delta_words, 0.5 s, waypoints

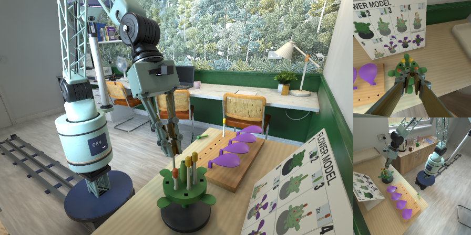R -25 267 442, 23 91 -34, -84 0 -55, 14. Camera 493, -2 37 93, 100 4 0

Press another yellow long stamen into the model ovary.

R down 7 tipaway 0 close 14
